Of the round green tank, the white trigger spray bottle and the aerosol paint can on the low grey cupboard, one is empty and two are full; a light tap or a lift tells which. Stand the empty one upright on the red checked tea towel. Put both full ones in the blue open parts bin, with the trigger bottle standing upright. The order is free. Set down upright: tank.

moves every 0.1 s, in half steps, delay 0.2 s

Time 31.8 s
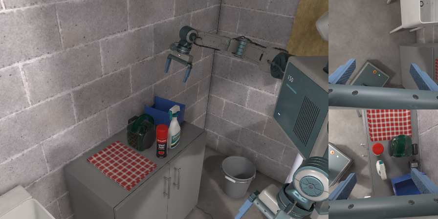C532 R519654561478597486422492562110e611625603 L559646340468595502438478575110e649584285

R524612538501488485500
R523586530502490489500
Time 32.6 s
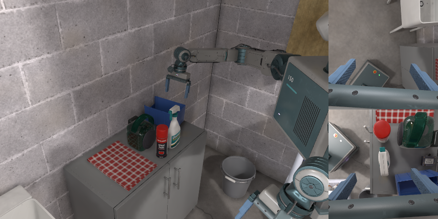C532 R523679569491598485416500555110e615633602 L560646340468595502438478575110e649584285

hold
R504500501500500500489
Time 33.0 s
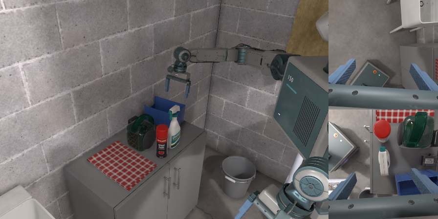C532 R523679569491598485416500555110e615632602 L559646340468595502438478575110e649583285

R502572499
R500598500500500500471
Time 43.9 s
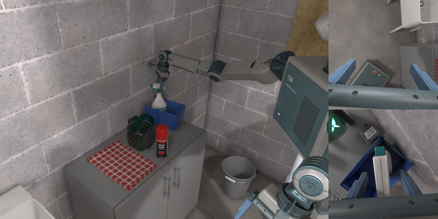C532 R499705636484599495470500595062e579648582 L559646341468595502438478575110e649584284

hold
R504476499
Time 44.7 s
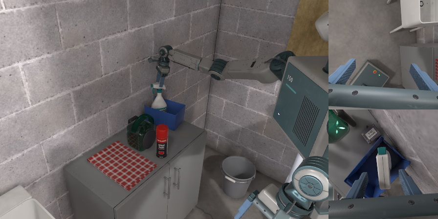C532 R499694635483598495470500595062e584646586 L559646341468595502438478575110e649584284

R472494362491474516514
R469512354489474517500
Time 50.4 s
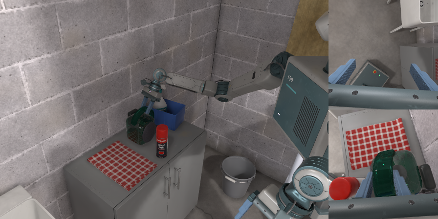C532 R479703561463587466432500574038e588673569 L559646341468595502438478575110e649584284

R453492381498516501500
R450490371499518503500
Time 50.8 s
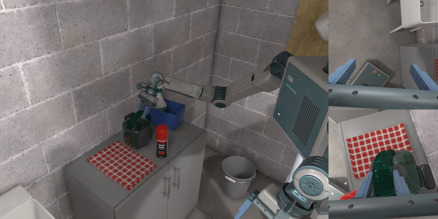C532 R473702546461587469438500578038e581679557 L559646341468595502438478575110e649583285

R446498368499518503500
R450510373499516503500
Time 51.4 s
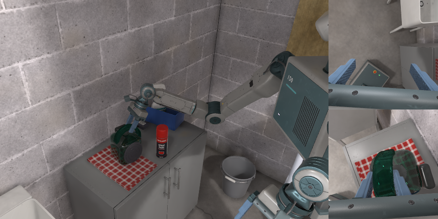C532 R461704519457586474448500586038e571685534 L559646340468595502438478575110e649584284

R501534496
R503516501
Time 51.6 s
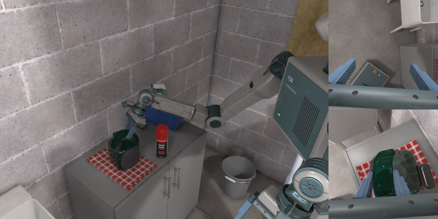C532 R459711514456586475450500587038e571686528 L559646340468595502438478575110e649584284

R503504501500500500500
hold
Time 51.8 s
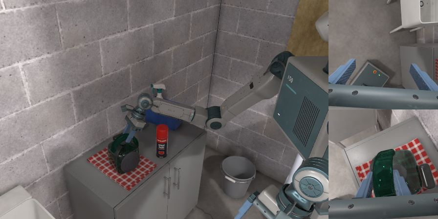C532 R459713514457587475451500587046e571687528 L559646340468595502438478575110e649584284

hold
hold
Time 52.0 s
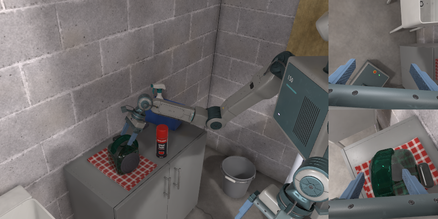C532 R459714514457587476451500587077e571687527 L560646340468595502438478575110e649584284

hold
hold
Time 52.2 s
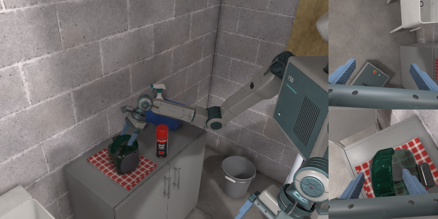C532 R459714513457587475451500587077e571687527 L559646340468595502438478575110e649584284

hold
hold
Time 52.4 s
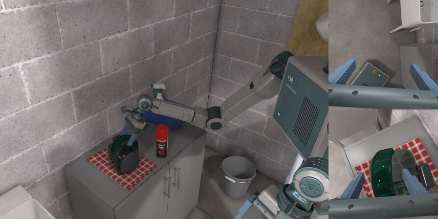C532 R459714513457587475451500587077e571687527 L559646340468595502438478575110e649584284

hold
R503498503
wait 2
R508476506
R513452508
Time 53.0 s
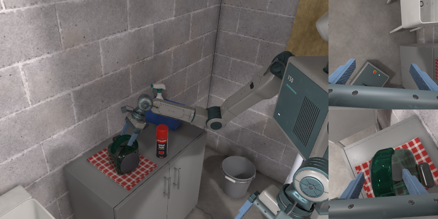C532 R459714514457587475451500587077e571687527 L559646340468595502438478575110e649584284

R524416515500502500500
R540398524500506500507
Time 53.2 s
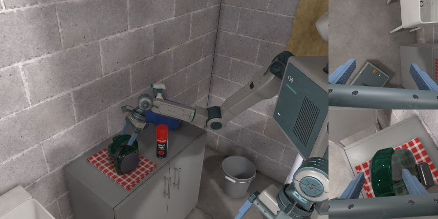C532 R460712514457587475451500587077e571687528 L559646340468595502438478575110e649584284

R569420542500518500500
R597458560501530497514
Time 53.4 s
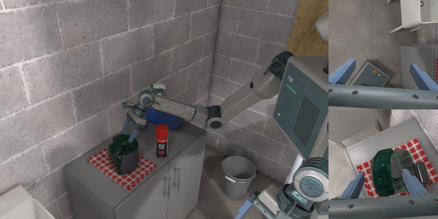C532 R462704515456587476452500588077e572686531 L559646340468595502438478575110e649584284

R618496572501542496500
R628516579500548494507
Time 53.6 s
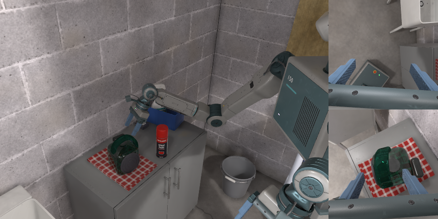C532 R468700519455587479457500591091e576687536 L559646340468595502438478575110e649584284

R633526579500550494500
R633530579500550494507
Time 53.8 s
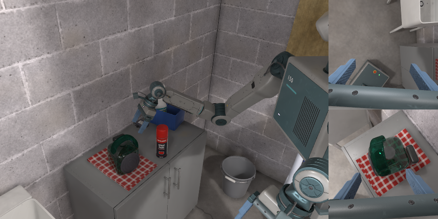C532 R478700525454588485469500595098e585690543 L559646340468595502438478575110e649584284

R630530578502550493500
R627530575502548493504
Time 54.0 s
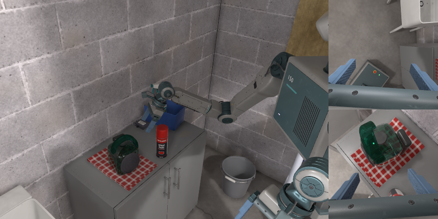C532 R488703531454588491482501598105e595691550 L560646340468595502438478575110e649584284

R611526564501542496500
R590520552501534496500
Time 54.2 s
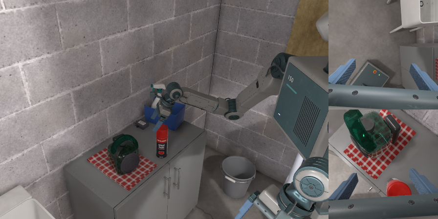C532 R498705537455589498496500600109e605689558 L559646340468595502438478575110e649584285

R558512533
hold
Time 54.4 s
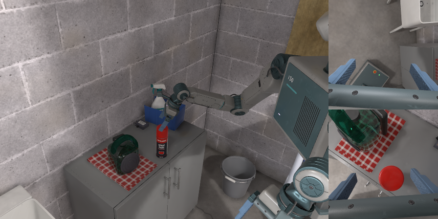C532 R506707542456590503506500600109e612687565 L560646340468595502438478575110e649584285

hold
R503498501500502500500
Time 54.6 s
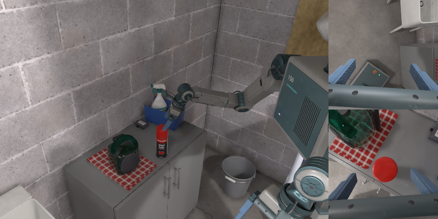C532 R509708544456590504510500599109e615685568 L560646340468595502438478575110e649583285

hold
hold
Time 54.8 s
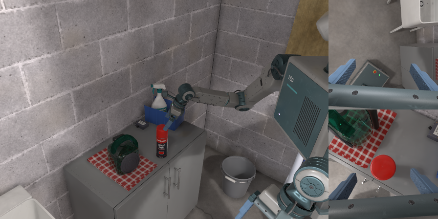C532 R509708544457590505511500599109e615685568 L559646340468595502438478575110e649583285

R499516503
R494538502
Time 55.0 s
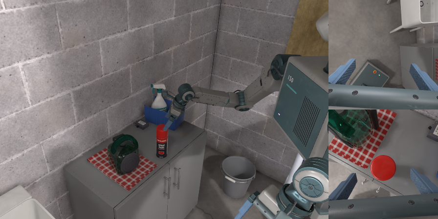C532 R509708544456590505511500599109e615685568 L559646340468595502438478575110e649583285

R486566503
R480586503500500500497
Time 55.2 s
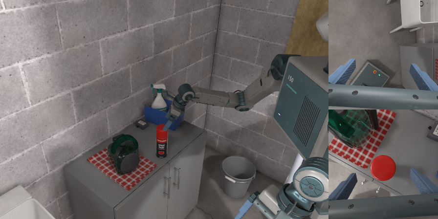C532 R509710544456590505511500599109e616686567 L560646340468595502438478575110e649583285

R480590503
R482586502
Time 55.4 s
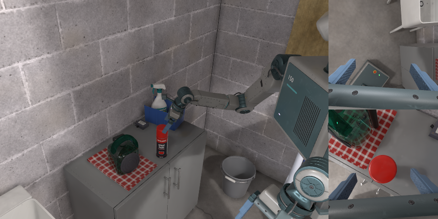C532 R507716544457590505511500599109e616689563 L560646340468595502438478575110e649584285

R485568501500500500491
R490552501
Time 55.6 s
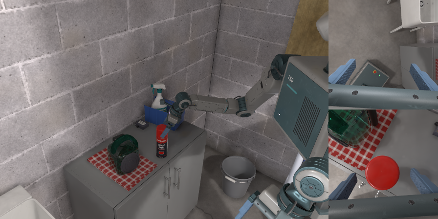C532 R505724544457590505511500599109e616691559 L559646340468595502438478575110e649584285

R494532502
hold
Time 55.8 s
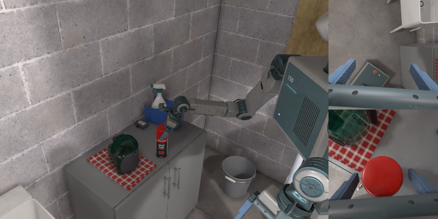C532 R505728544457590505511500599100e616692558 L559646340468595502438478575110e649584285

hold
R501500502501500502460
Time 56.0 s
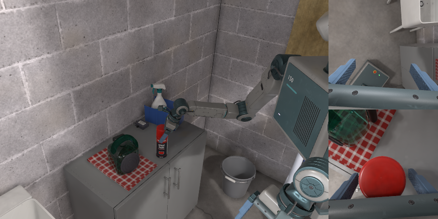C532 R504731544457590505511500599100e616694556 L559646340468595502438478575110e649584285

R501498502501500502460
R503498501500500500460
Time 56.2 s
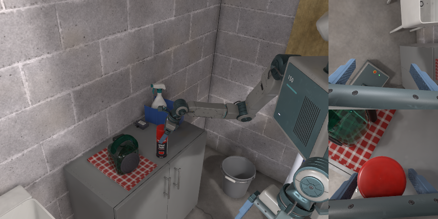C532 R504731544457590505511500599079e616694556 L559646340468595502438478575110e649584285

R503498501500500500490
R503494501500500500490
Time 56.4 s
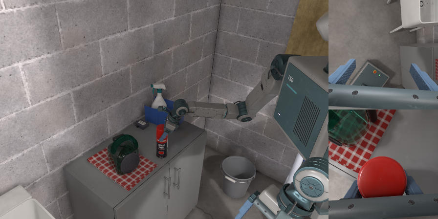C532 R504731544457590505511500599066e616694556 L559646340468595502438478575110e649584285

R503484501500500500490
R503470501
R500448500
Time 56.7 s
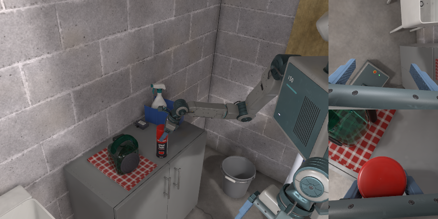C532 R504731544457590505511500599066e616694556 L559646340468595502438478575110e649584285

R502434499
R502432499
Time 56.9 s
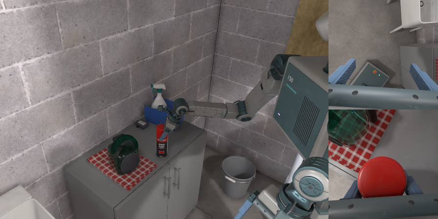C532 R504728544457590505511500599066e616693557 L559646340468595502438478575110e649583285

R504440499
R503458501
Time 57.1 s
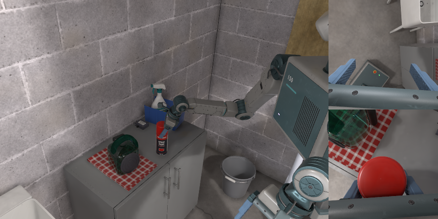C532 R504723544457590505511500599066e615692559 L559646340468595502438478575110e649584285

hold
R502488499
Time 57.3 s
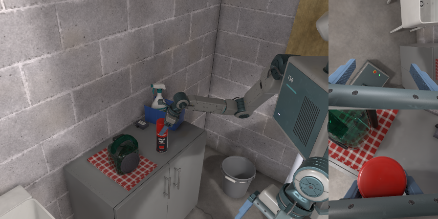C532 R504719544457590505511500599066e614690560 L559646340468595502438478575110e649584285

hold
hold
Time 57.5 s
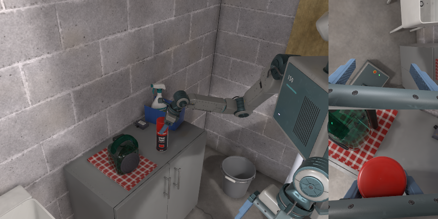C532 R504718544457590505511500599066e613690561 L559646340468595502438478575110e649584285

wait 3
R504494499
hold
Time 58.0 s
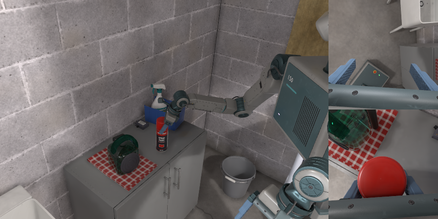C532 R504718544457590505511500599066e613690560 L559646340468595502438478575110e649584285

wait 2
R505484515501508502500
R509472533501516502500
R514452561500530500500
